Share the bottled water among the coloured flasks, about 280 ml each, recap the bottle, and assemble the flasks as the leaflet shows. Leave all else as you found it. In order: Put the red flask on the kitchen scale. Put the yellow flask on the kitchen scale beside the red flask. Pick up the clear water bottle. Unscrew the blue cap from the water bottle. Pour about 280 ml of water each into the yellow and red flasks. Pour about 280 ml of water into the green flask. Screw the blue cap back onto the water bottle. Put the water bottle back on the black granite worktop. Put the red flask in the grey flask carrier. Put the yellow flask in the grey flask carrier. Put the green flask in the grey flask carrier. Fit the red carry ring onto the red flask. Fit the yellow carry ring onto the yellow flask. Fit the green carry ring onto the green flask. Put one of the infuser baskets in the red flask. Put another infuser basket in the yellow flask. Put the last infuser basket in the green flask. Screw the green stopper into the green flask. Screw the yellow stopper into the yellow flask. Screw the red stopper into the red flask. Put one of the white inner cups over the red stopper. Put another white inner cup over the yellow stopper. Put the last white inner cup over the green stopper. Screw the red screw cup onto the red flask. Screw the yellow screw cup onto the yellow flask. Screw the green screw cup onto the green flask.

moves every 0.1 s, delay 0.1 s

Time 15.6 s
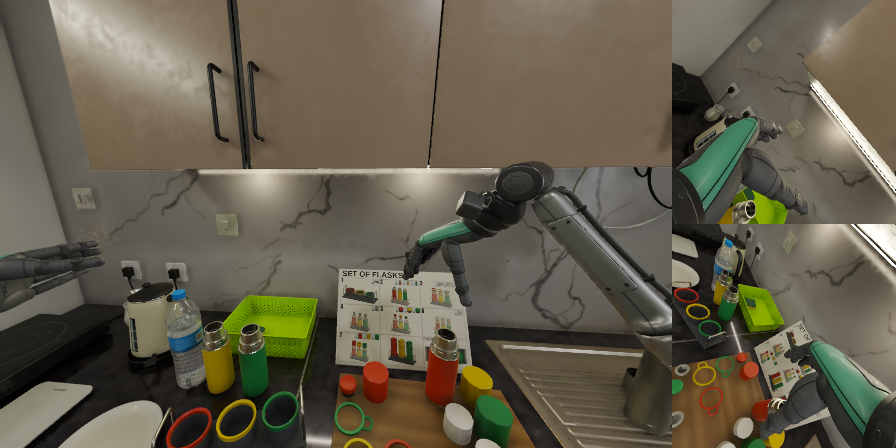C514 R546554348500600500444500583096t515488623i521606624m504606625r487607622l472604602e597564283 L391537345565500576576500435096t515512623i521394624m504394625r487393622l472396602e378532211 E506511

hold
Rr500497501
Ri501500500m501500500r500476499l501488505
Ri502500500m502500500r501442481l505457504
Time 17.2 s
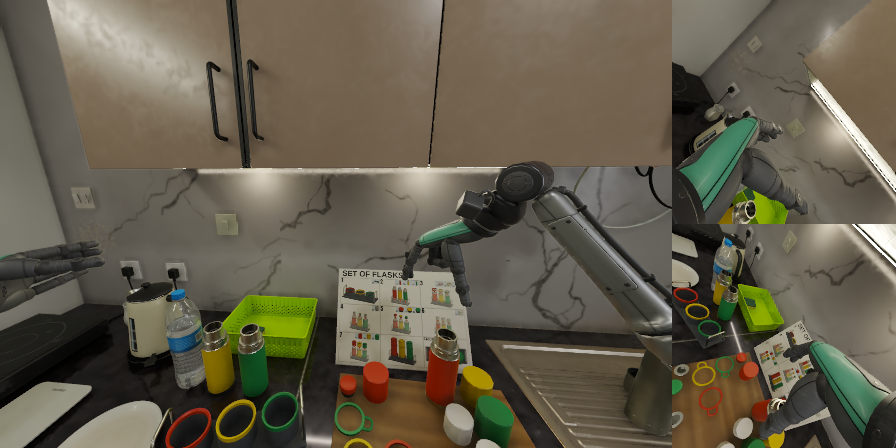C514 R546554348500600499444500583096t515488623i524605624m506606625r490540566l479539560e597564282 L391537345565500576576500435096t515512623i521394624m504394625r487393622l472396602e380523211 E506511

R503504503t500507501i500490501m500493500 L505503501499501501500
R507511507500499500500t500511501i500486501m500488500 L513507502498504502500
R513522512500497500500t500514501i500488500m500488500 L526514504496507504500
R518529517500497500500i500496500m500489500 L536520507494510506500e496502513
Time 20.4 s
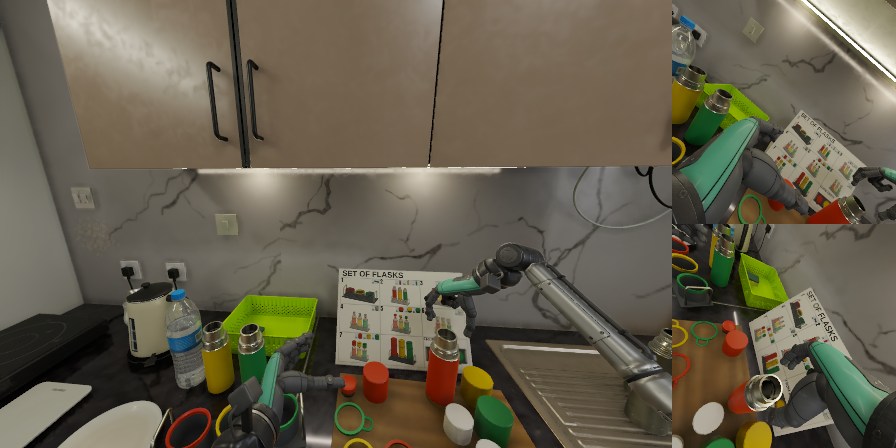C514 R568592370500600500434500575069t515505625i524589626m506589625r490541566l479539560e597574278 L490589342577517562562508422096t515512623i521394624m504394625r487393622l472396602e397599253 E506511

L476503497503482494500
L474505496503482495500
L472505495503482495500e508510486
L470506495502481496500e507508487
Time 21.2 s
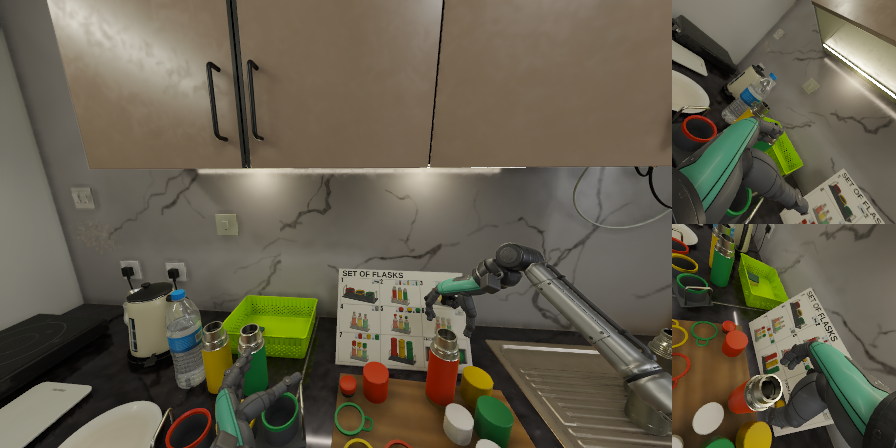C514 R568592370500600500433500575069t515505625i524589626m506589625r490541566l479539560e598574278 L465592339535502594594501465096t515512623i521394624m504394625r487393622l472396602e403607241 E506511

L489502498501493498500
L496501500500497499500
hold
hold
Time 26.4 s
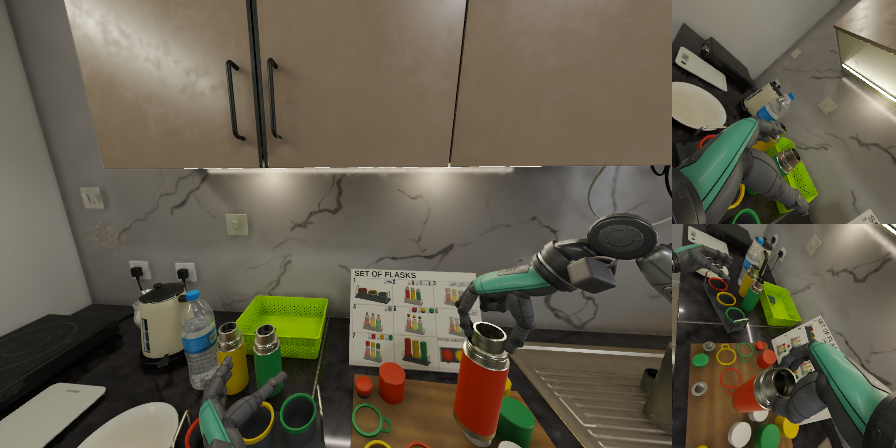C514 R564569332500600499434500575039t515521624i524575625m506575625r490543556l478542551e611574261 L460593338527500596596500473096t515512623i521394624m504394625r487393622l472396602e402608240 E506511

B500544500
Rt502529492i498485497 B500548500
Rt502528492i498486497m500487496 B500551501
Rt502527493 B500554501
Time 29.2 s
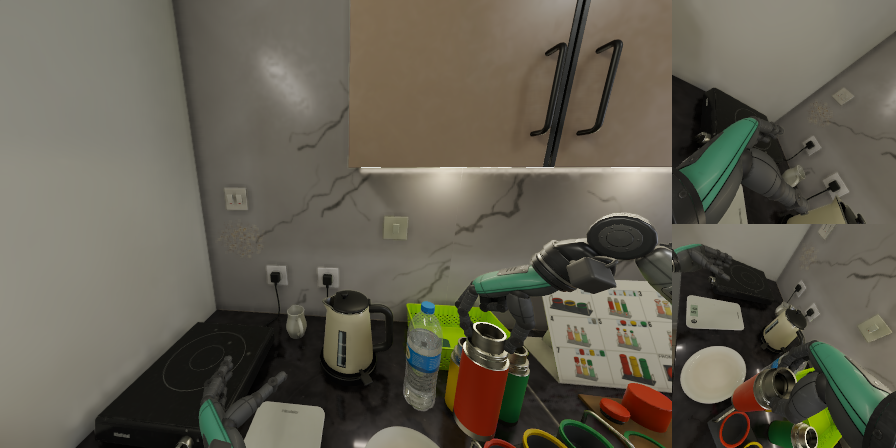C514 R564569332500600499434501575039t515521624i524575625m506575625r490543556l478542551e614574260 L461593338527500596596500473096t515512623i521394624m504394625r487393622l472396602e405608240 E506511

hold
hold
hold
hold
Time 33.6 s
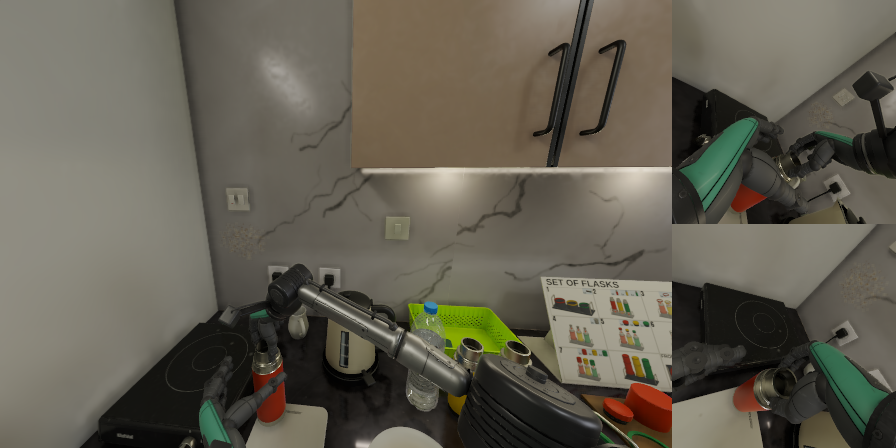C514 R460600359501600499433501575039t515520624i523575625m506575625r490543556l478542551e547563295 L461593338527500596596500473096t515512623i521394624m504394625r487393622l472396602e405609240 E506511

Rt500499500i500501500m500501500e502495501 L526500484
Rt500499500i500502500m500502500 L536500478
Rt500499500i500503500m500503500 L542500474
R500499500t500494500i500506500m500506500r500499501l500499501 L543500472
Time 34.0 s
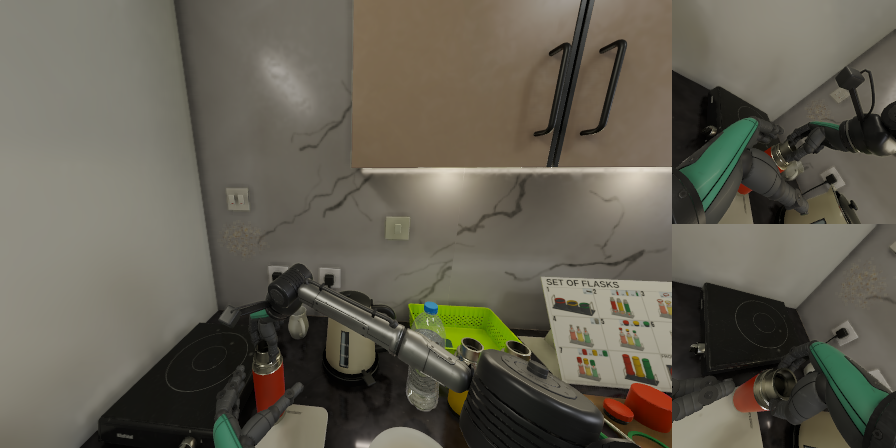C514 R460600359501600499433501575044t515517624i524576625m506577625r490543556l478542551e547562295 L473593330527500596596500473096t515512623i521394624m504394625r487393622l472396602e417615238 E506511

R500491500t500487500i500511500m500511500r500500503l500500503e502491502 L542500473e533513497
R503481499t501486500i500511500m500511500r500499504l500499503e506482504 L539500476e530510499
R516473497t500491500i500507500m500507500r500497505l501498506e519484504 L530500481
R530471495t500497500r500498506 L521500487
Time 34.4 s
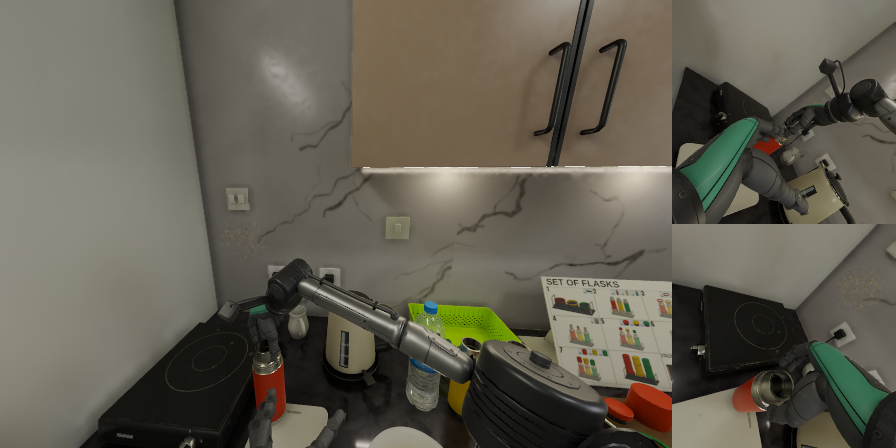C514 R462595359501600499433501575067t515505625i524587626m506588625r490542559l478541554e551556296 L491593319526500596596500474096t515512623i521394624m504394625r487393622l472396602e430619237 E506511

R543480493t500501500l500500503 L511500494
R550490492r500501503l500500502 L504500498
R553497491r500500502 L500500500
R554500491e550505488
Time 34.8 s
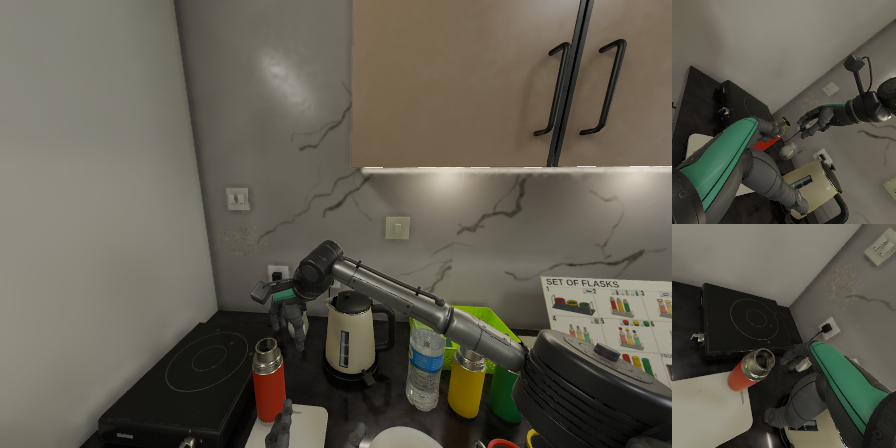C514 R480587356500600500433500575069t515505624i524588626m506589625r490541565l478540558e570558295 L494593317527500596596500473096t515512623i521394624m504394625r487393622l472396602e432620236 E506511

R554500491l501500501e548504485
R554500491e545505482
R554501491e543505479
R554500491e542503476
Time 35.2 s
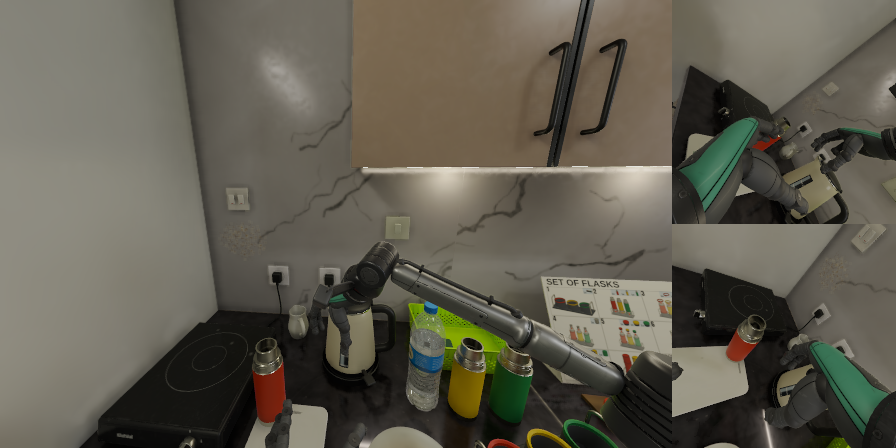C514 R503587352500600500433500575069t515505624i524588626m506589625r490540566l479539559e590559287 L494593317527500596596500473096t515512623i521394624m504394625r487393622l472396602e432620236 E506511

R554501491500500500500e539502474
R554501491e536503472
R553500491e534501470
R553501491e531498470
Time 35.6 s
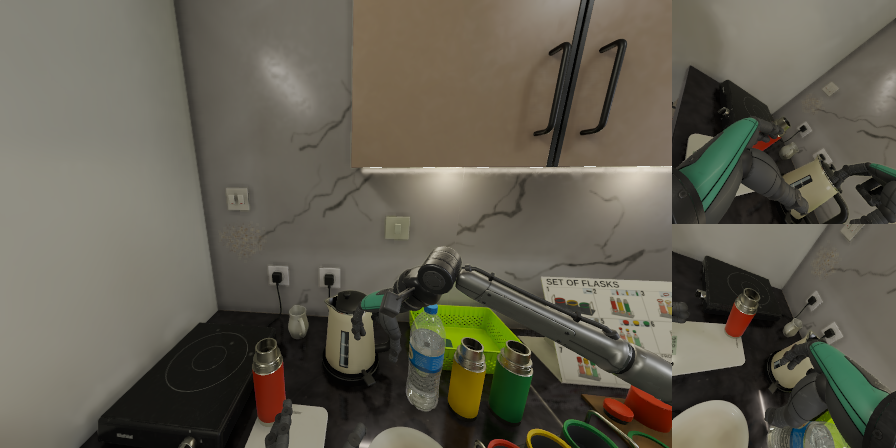C514 R526587348500600500434500575069t515505624i524588626m506589625r490540566l479539559e606560275 L494593317527500596596500473096t515512623i521394624m504394625r487393622l472396602e432620236 E506511

R553500491
R553500492
R553500494
R553500497
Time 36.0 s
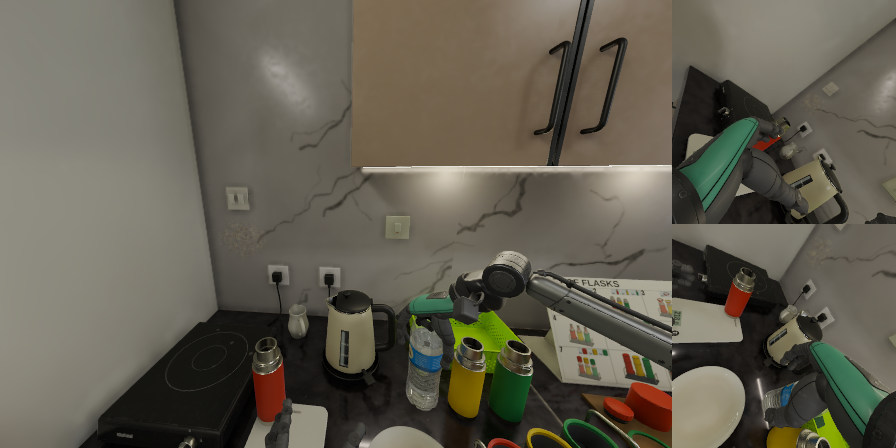C514 R549587344500600500434500575069t515505624i524588626m506589625r490540566l479539559e617559262 L494593317527500596596500473096t515512623i521394624m504394625r487393622l472396602e432620236 E506511

R552500505
R549500515
R539500524
R529501530e491498517
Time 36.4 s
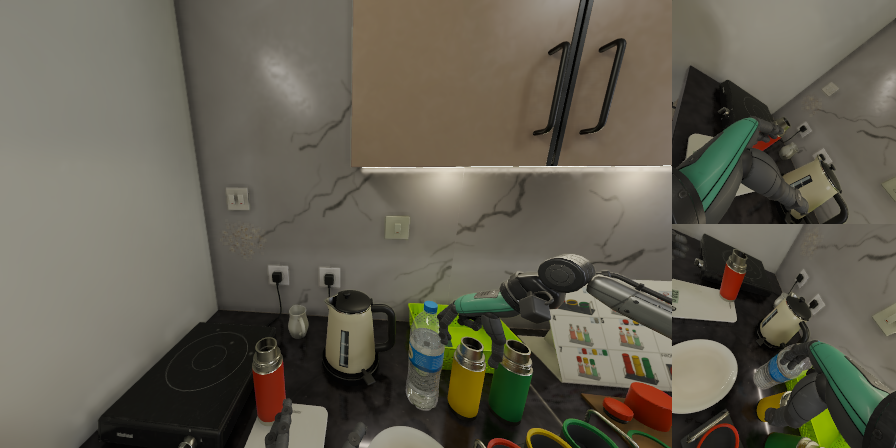C514 R570587348500600500434500575069t515505624i524588626m506589625r490540566l479539559e619559258 L494593317527500596596500473096t515512623i521394624m504394625r487393622l472396602e432620237 E506511

R523504536500500500500e487498522
R520508536
R514514525
R507516513
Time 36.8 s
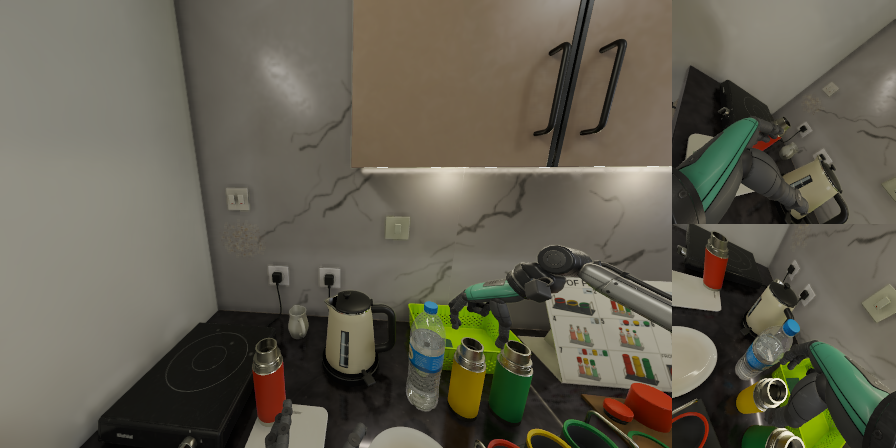C514 R580590362499600499433500575069t515505624i524588626m506589625r490540566l479539559e614559266 L494593317527500596596500473096t515512623i521394624m504394625r487393622l472396602e432620236 E506511

R503511504
hold
hold
R499500500
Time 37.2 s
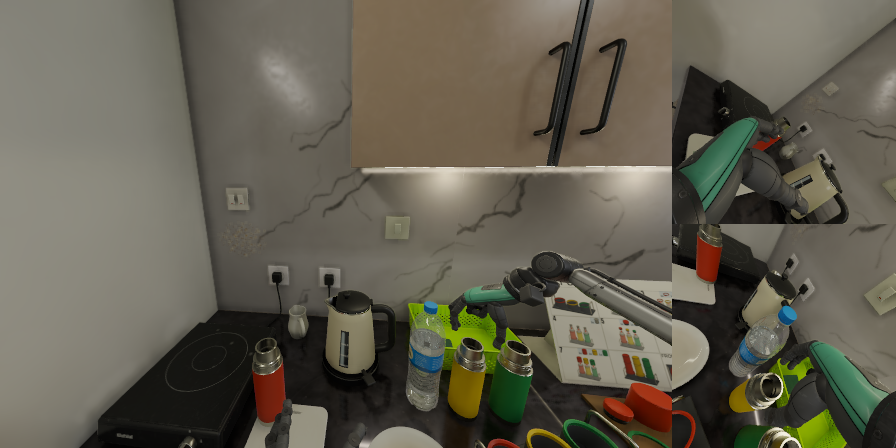C514 R581594364500600500434500575069t515505624i524588626m506589625r490540566l479539559e613560267 L494593317527500596596500473096t515512623i521394624m504394625r487393622l472396602e432620237 E506511

hold
hold
R500505500t500505500i500496500m500495500
R499511500
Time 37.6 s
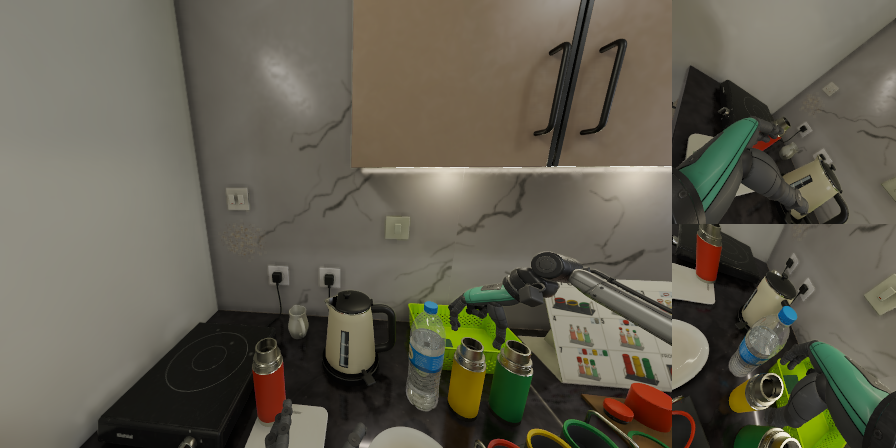C514 R581594364500600500434500575069t515505624i524588626m506589625r490540566l479539559e613560267 L494593317527500596596500473096t515512623i521394624m504394625r487393622l472396602e432620236 E506511

R499516500i500496500m500495500
R499518500t500503500m500498500
R499517500t501516499i499492500m500492499r500500498l500500499
R499514500t500503500i500498500m500498500r500500501l500499500
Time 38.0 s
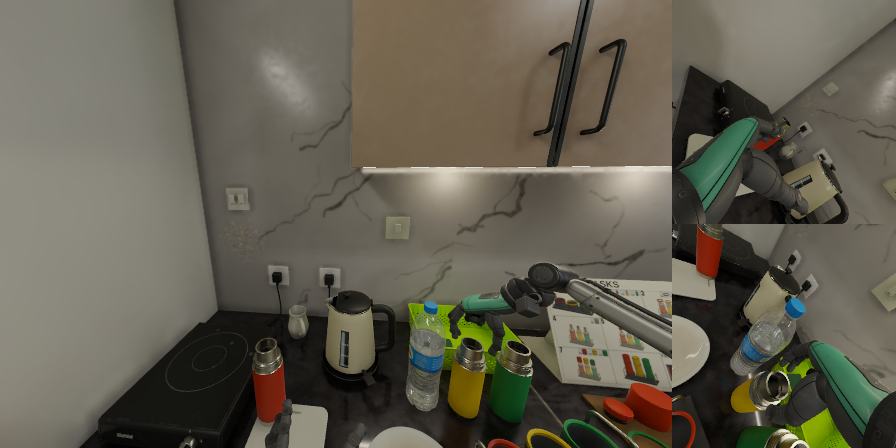C514 R581601364500600500434500575058t515510624i524584626m506583625r490540566l479539559e613563266 L494593317527500596596500473096t515512623i521394624m504394625r487393622l472396602e432620236 E506511

R500508500t501515498i499492499m500492499r500500498l500500499
Rt499493500i500502500m500503501r500500501l500500501
hold
Rt499490500i501504500m500505500
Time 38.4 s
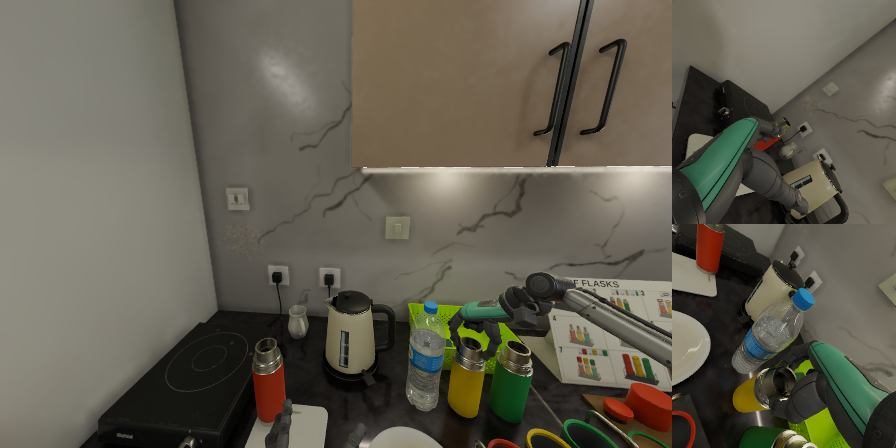C514 R581604364500600500434500575047t515517624i523579625m506579625r490540565l478539559e613564266 L494593317527500596596500473096t515512623i521394624m504394625r487393622l472396602e432620236 E506511

Rt500496500m500502500
Rt500504500i500497500m500496500
R500500500t500510500i500491500m500490500
R500501500t500506500i500498500m500498500
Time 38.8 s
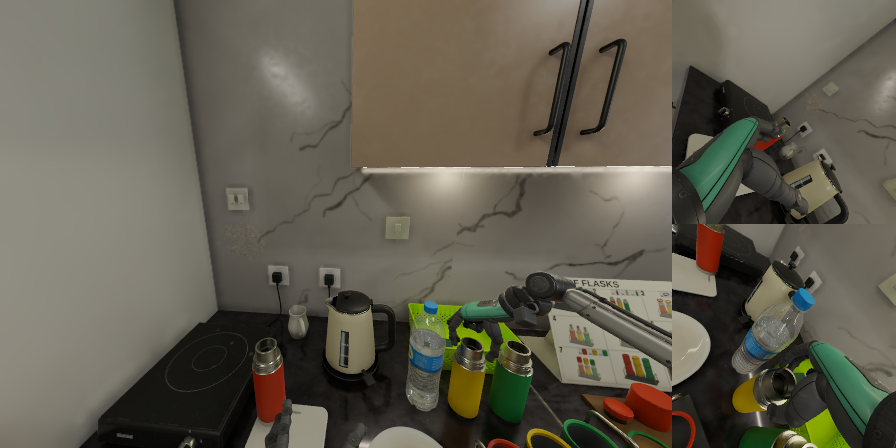C514 R581604364500600500434500575052t515513624i524581625m506580625r490540566l478539560e613564266 L494593317527500596596500473096t515512623i521394624m504394625r487393622l472396602e432620236 E506511

Rt501518497i499492499m500493498r500500498l501500498
Rt500498500i500496500m500499500r500500501l501500500
Rt500499500i500499500m500499500
Rt501515497i499491499m500492498r500500499l500500499
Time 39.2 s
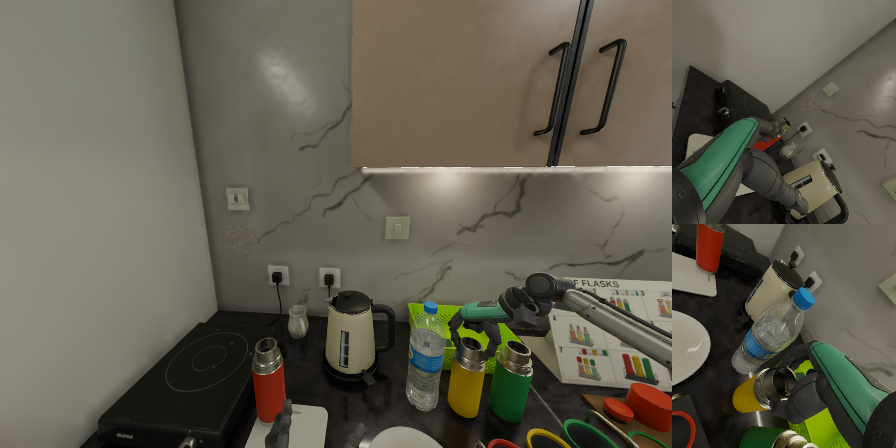C514 R581604364500600500434500575043t515518624i524576625m506576625r490540566l479539559e613564266 L494593317527500596596500473096t515512623i521394624m504394625r487393622l472396602e432620237 E506511

R500500500500499500500t503535490i498485497m500485495r500500497l500500497
Rt505543484i498480495m499480493
Rt505540485i498480495r500500497l501500497
R500498500t505541484i498477494m499479493r500500497
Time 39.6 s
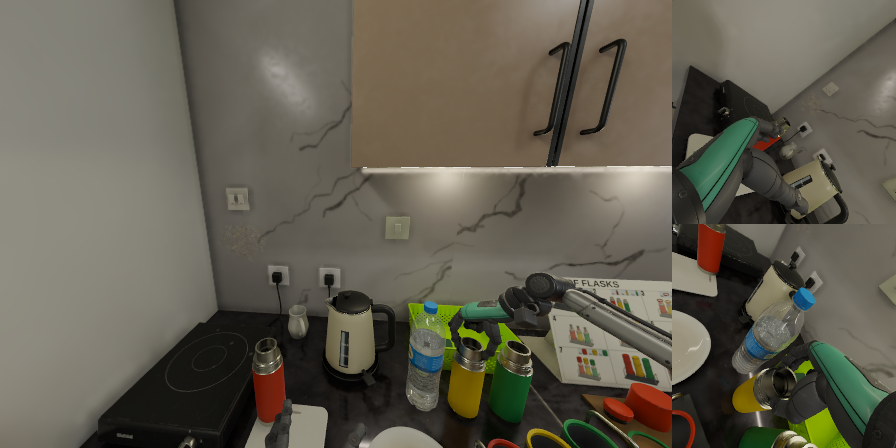C514 R581605364500600500433500574039t515521624i524575625m506574625r490540563l479539557e613564266 L494593317527500596596500473096t515512623i521394624m504394625r487393622l472396602e432620237 E506511

R500490500t504540484i498478494l501501498
R500478500t504537487i498479495m500481494r500500497l500500498
R499462500t503533489i498482496m500484495l500500498
R499450499t502528492i499485497m501486496r500501497l500500498
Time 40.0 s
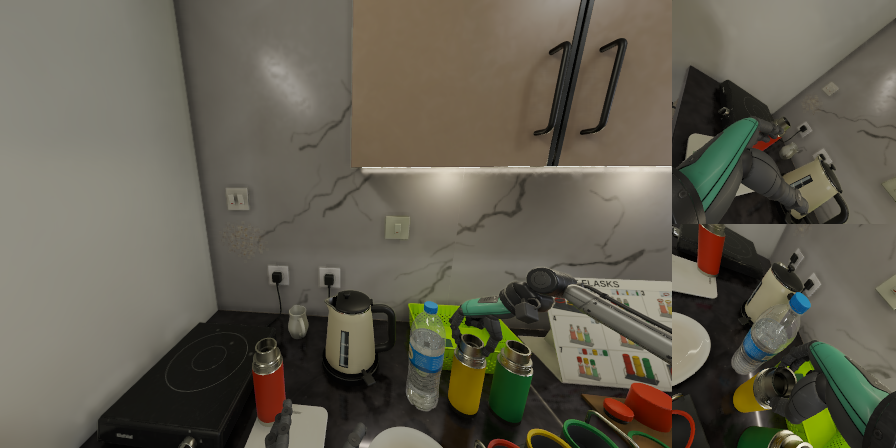C514 R581599364500600500433500574038t515521624i524575625m505574625r490540560l479540554e613561267 L494593317527500596596500473096t515512623i521394624m504394625r487393622l472396602e432620236 E506511

R498444496t502524494i499487498m501489497l500501498
R495447491t501521495i499489498m500490497r500501498e502479501
R486461476t501519496i499490499m500491498r500501498
R478479461t501518496i499491498l500501499
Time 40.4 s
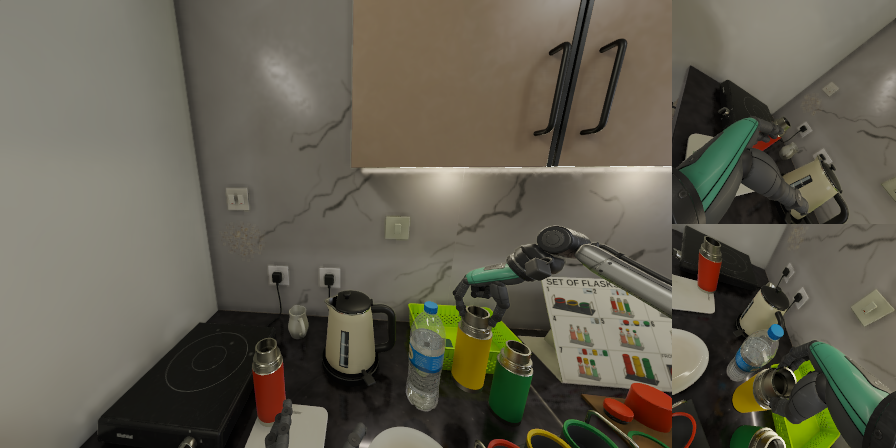C514 R580579363500600500433500574039t515520624i524575625m506574625r490541558l479541552e613555268 L494593317527500596596500473096t515512623i521394624m504394625r487393622l472396602e432620236 E506511

R469493456t502521495i499489498m500490497r499501499
R461497461t502524494i499488498m500489497r499501499
R452500477t503527493i498487497m499487496r499502499
R445500493t503529492i498485497m499486496
